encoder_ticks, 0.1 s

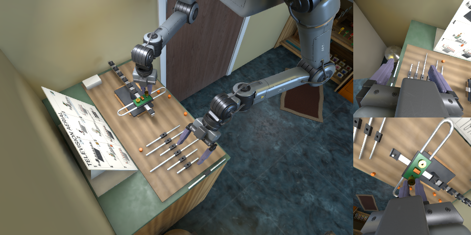R joints -5 2 -27 102 -5 -97 -16, 354 -72 159, 0 0 -100, 75 -66 0, 18. L joints -33 16 -6 124 11 -51 16, 372 297 207, 63 11 -76, 17 -98 0, 94. Torso joints 653. Base. Camera 624 539 967, -32 -43 -84, -84 54 4
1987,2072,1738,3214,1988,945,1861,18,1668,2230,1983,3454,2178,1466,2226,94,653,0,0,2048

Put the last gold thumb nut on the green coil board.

1988,2073,1739,3200,1988,959,1862,0,1668,2230,1983,3454,2178,1466,2226,94,653,0,0,2048
